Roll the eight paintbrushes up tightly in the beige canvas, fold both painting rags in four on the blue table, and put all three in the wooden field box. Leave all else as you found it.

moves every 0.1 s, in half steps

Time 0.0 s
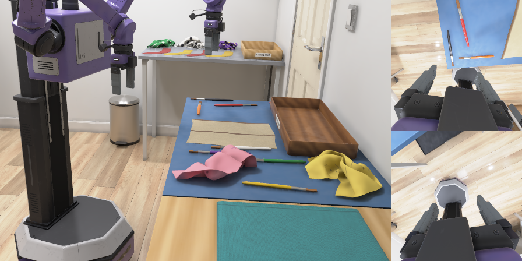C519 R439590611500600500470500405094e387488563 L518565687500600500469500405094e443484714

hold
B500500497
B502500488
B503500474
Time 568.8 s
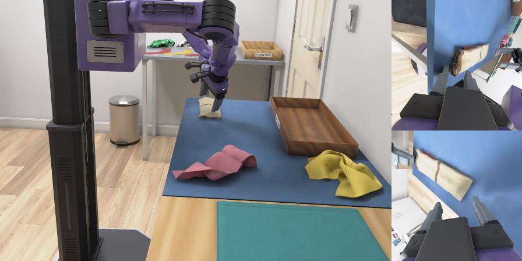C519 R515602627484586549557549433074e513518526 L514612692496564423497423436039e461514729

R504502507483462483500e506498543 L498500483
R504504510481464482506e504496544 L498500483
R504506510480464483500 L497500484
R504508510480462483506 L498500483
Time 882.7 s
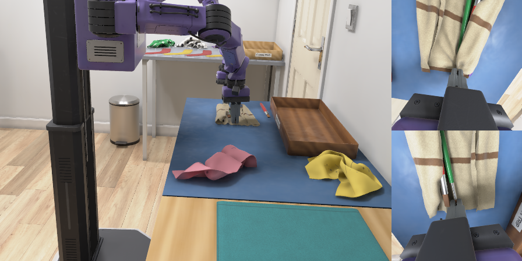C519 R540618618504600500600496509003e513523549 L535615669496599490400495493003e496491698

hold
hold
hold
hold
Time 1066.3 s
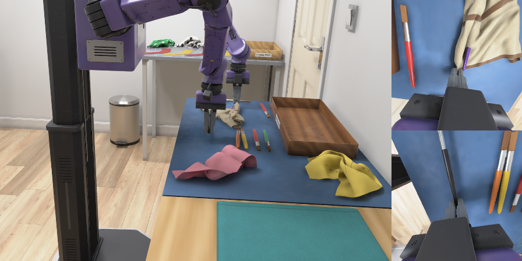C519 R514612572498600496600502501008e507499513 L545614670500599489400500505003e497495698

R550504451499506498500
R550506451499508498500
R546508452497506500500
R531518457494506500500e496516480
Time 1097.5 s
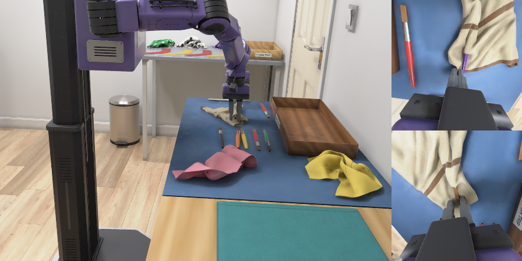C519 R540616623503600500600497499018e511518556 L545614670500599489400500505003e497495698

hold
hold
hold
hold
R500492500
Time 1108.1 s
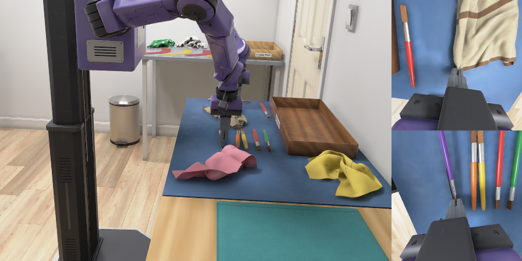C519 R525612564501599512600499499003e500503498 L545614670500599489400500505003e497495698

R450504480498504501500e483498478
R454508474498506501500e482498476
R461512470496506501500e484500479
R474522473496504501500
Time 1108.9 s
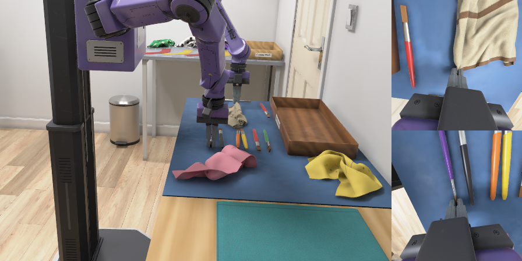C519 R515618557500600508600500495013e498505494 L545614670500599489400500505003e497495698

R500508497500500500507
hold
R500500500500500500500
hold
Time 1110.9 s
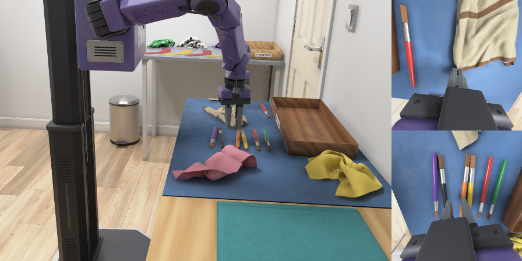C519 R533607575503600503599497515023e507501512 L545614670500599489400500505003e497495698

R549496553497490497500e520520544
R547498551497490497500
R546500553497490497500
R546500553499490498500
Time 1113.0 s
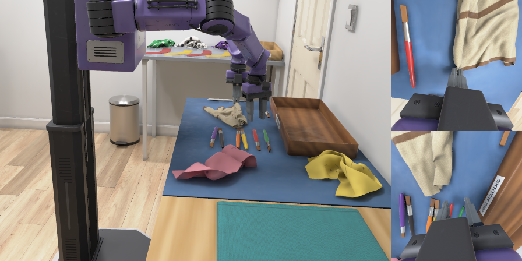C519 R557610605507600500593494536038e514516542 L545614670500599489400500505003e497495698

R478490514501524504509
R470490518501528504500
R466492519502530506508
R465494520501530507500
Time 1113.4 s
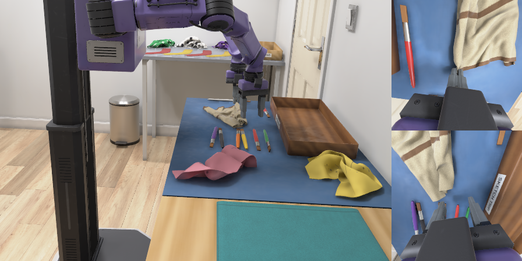C519 R552608608504600500598496521055e513514544 L545614670500599489400500505003e497495698

R468496518501528507505
R478496514501524504500
R485498507501520504500
hold
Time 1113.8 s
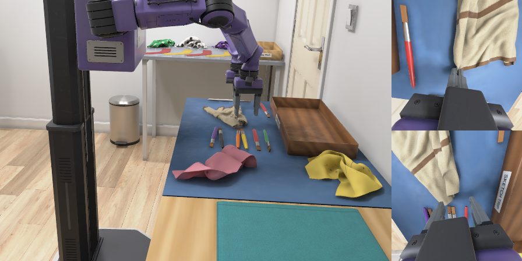C519 R548607610501600500600499506060e513512545 L545614670500599489400500505003e497495698

hold
hold
hold
R500502503500500500493
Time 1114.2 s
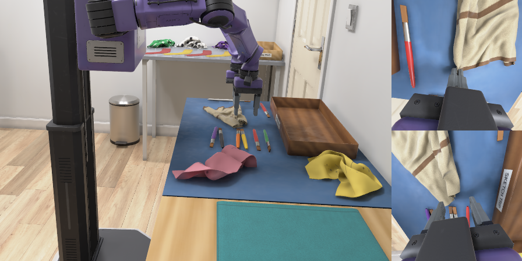C519 R548607610500600500600500504060e513512546 L545614670500599489400500505003e497495698

R502502506500502500500
R502506511500502500493
R505508514
R504512517500502500493
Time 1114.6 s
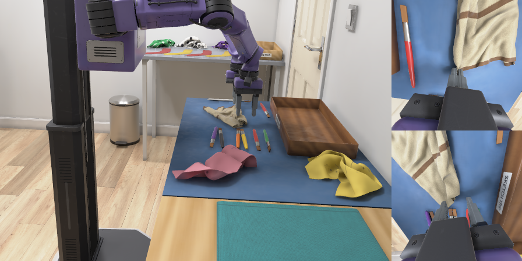C519 R548608612500600500600500503039e513513547 L545614670500599489400500505003e497495698

R506514519
R506516516500502500493
R507518515
R503520513500502500495
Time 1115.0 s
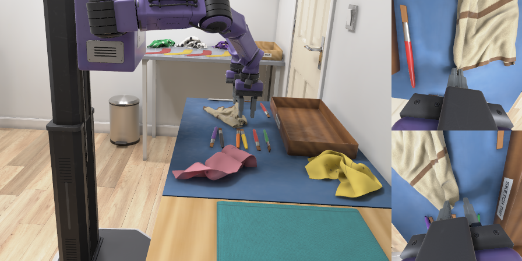C519 R549611615500600500600500502027e512516551 L545614670500599489400500505003e497495698

R505522512e498524513
R502522509e501522510
R502524509e497524508
R502522506502502499500
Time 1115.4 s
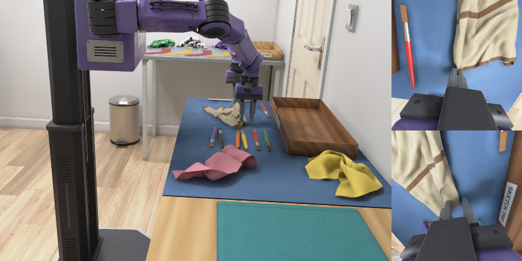C519 R550615617500600500600500502027e512520553 L545614670500599489400500505003e497495698

R501522504
R501518502
R500514500
hold
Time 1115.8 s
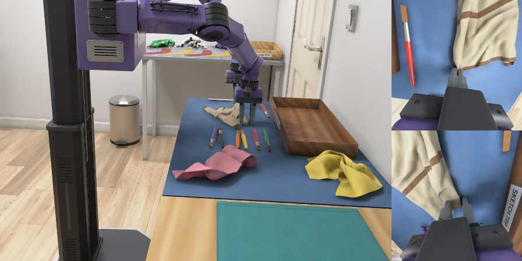C519 R550618617500600500600500501028e512522554 L545614670500599489400500505003e497495698

hold
hold
R499504498499500498496
R497504500
R497504500500500500496
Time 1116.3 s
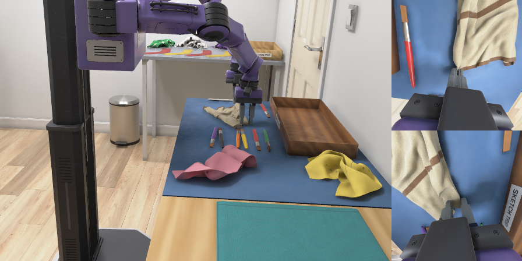C519 R550618617500600500600500501023e512522554 L545614670500599489400500505003e497495698

R494504500500500500500
R496504498500500500496
R494504500
R496504501500500500496
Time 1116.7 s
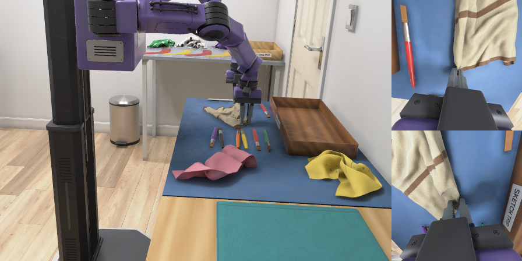C519 R549618617500600500600500501016e512522554 L545614670500599489400500505003e497495698

R494504500
R497504500500500500497
hold
R500504500500500500497
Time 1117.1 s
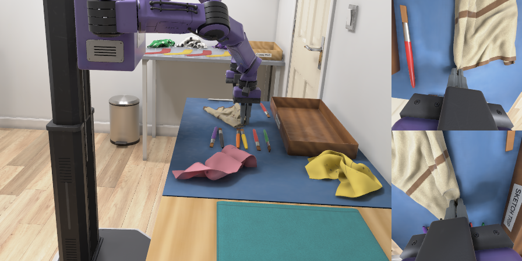C519 R549618617500600500600500501007e512522554 L545614670500599489400500505003e497495698

hold
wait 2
R499496498
R500484497
R500472494
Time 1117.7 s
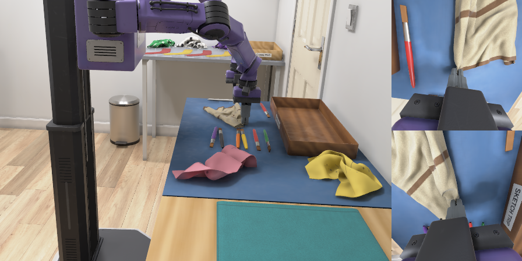C519 R549618617500600500600500501003e512521554 L545614670500599489400500505003e497495698

R500462494
R502456493
R500456494
R502460493
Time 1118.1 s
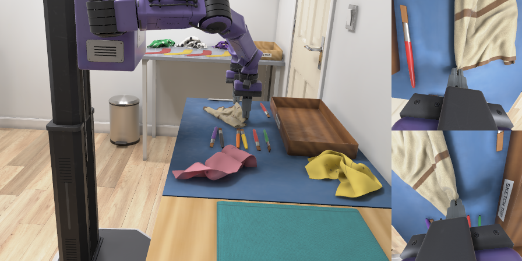C519 R549611616501600500600499501003e512516551 L545614670500599489400500505003e497495698

R500468494e501482486
R502478496e502492493
Re501500492
hold
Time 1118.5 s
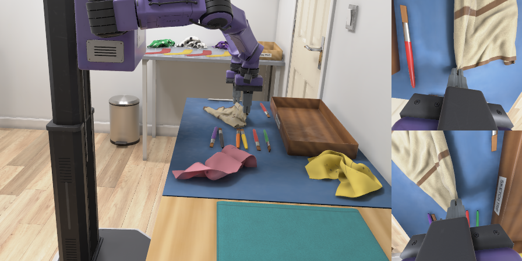C519 R549606615500600500600500501002e512513550 L545614670500599489400500505003e497495698

hold
hold
hold
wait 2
R500498500500500500497 L500496500500500500504
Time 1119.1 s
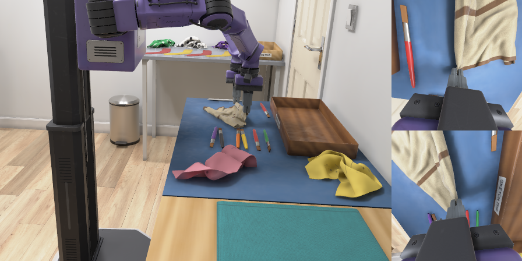C519 R549606615500600500600500501002e512514549 L545614670500599489400500505003e497495698

R497494500 L500492500500500503500
R496486498500500503500 L497482500501500504500
R493480498500500503504 L497474500500500506500
R490470498501500504500 L494462500501500507500
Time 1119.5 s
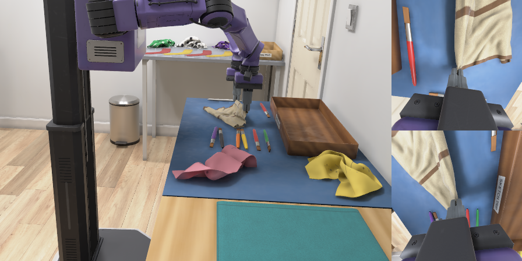C519 R548604615499600500600501501002e512512549 L545611670497599489400498504003e496494699

R485464498502502506500 L492454499501500510500
R482456497502502506500 L490444501501500513500
R479452497502502506500 L487440501502500514500e481478511
R476450497502500506500 L484436500500500516500e479476510
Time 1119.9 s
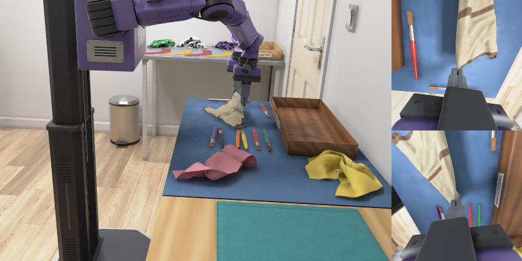C519 R545597615496600502600504500002e512508546 L543602670491599490400491504003e493490700

R475448498504502507500 L483436502500500516500e480474507
R473448500504502507500 L482436500500500516500e481474503
R472448498502502509500 L482438500500502516500
R470448499502500509500 L479438500502502514500
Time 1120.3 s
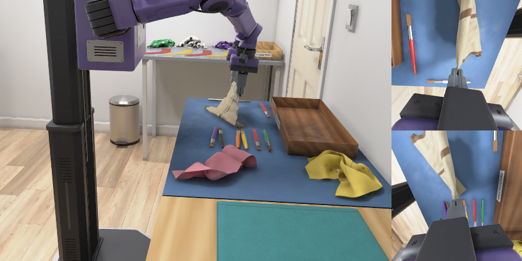C519 R541589615493600504600507499002e511502543 L541592670484598490401484504003e490485701

R467448499501502510500 L477438501503500516500
R466446500501502510500 L474438501503500516500
R463446500499502508500e493474485 L472438501503500516500
R463444500499502508500 L469438501503502516500
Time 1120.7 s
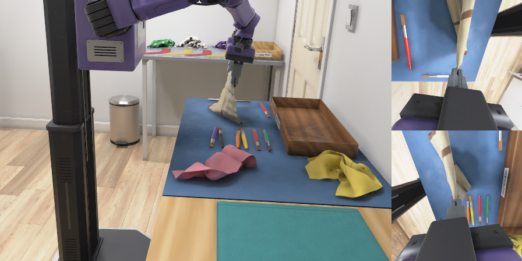C519 R535579615488599504599513498002e510497540 L536580670474596491403475504003e486480700

R462444502501502510500 L466440503503502516500
R459444501499502511500 L463440503502500517500
R457446503499500511500 L460442503502500517500
R456448501499500511500 L459444501502500517500
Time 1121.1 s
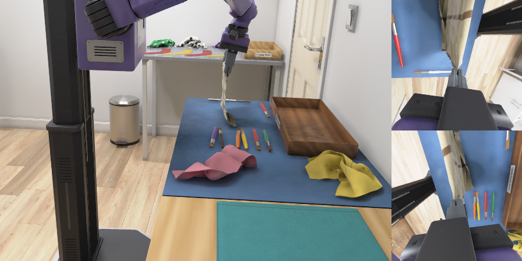C519 R528569615482598504598518497002e508492538 L530570670466594493406466504003e482475700

R453450501501502510500 L457446503503502516500
R453452501501502510500 L456448501503502516500
R450454501501502510500 L456452501503500516500
R450458501499500511500e491482489 L453456501503500516500
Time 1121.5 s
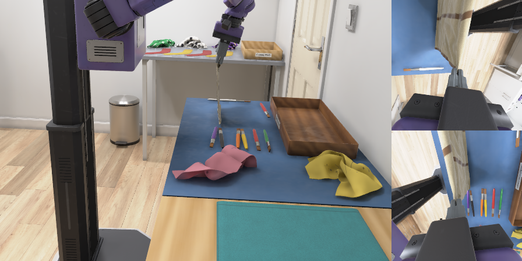C519 R520561615477597505597523496002e506486536 L522561670458591494409458504003e478471699

R450460501499502511500e491484489 L452460502505500514500
R449462502499500508500e491484489 L450462504503502513500
R446464502499500508500 L447464503502502511500
R440468502499500508500 L443466502504502510500
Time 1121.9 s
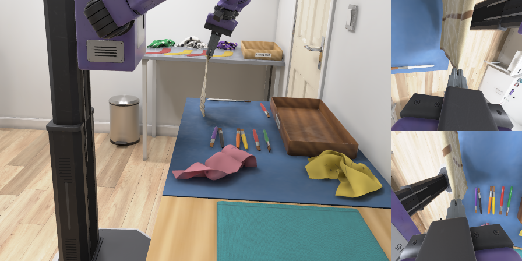C519 R511555615472596505596528496002e504483534 L514555671452588496412452504003e472467699

R440470502499500508500 L442470503504502510500e460484506
R443474502501500507500 L442474503504502510500e463486506
R448476501501500507500 L446478502502502509500
R456482501501500507500 L454482503502502509500
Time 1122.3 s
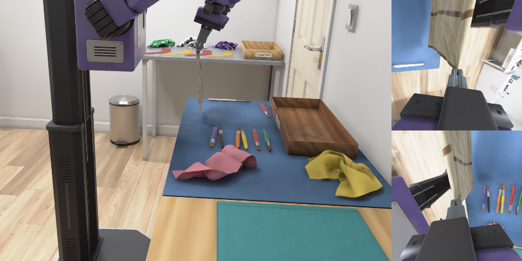C519 R502550615468595505595532495002e502480533 L504551671448585498415448504003e465464700

R463486500 L463486500
R474490501 L474490501501500504500
R484494500500500503500 L483494502
R492498499 L491498502501500502500
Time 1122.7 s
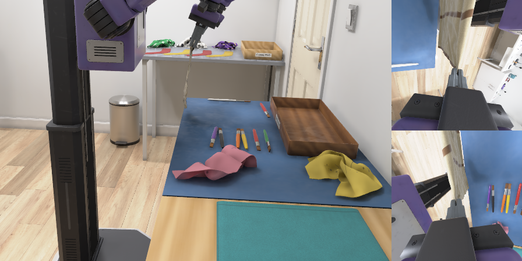C519 R498549616467594505594534496002e501478532 L500549671446584498416446504003e462463700

L497500500
hold
hold
hold
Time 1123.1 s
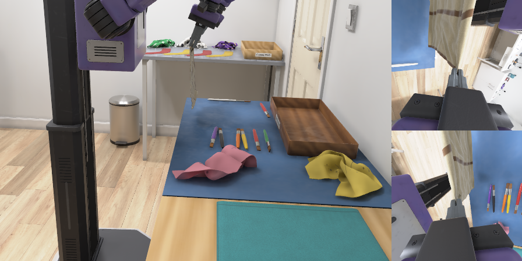C519 R497549615466594505594534496002e501478532 L500549671446584499416446504003e462463700

hold
hold
hold
hold
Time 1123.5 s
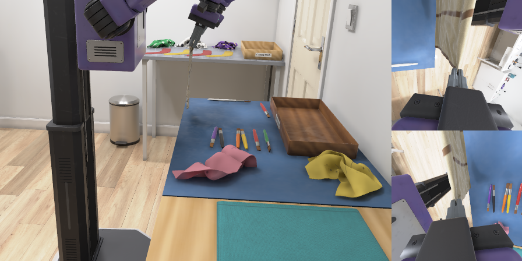C519 R497549615466594505594534496002e501478532 L500549671446584499416446504003e462463700

hold
hold
hold
hold
